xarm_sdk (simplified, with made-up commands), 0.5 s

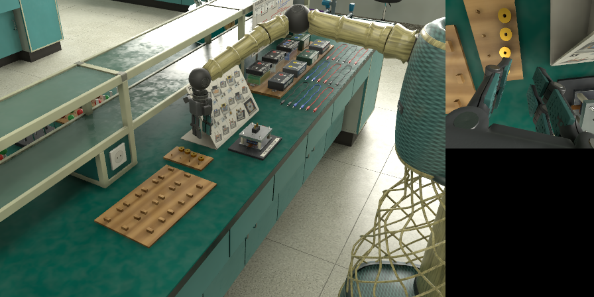R 912 -184 958, -1 1 -100, -75 -66 0, 36. Base. Camera 674 1484 1934, 8 -84 -53, -100 -9 0
arm.set_servo_cartesian([911.7, -184.4, 957.6, -180.0, 0.6, -48.4])
arm.set_gripper_position(272)
base.move(0.0, 0.0, 0.0)

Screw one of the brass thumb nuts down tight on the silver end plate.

arm.set_servo_cartesian([944.2, -168.7, 890.8, -179.9, 0.2, -39.0])
